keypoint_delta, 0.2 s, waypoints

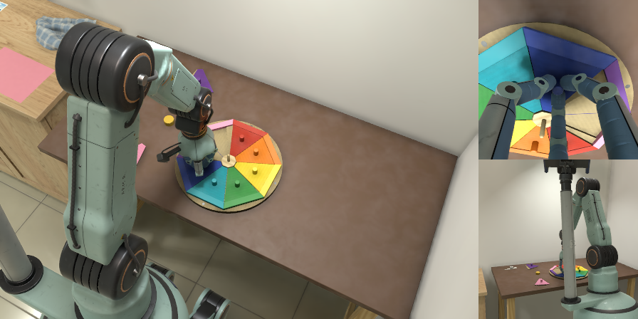R -104 990 610, 1 100 -2, -9 2 100, 8, tips 0 -12 146, 10 6 146, -11 6 146. Base. Camera 1025, 0 84 54, 100 0 0

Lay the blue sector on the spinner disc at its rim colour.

R500501500501500496500500505t500498500i502501500m498501500 B500500500
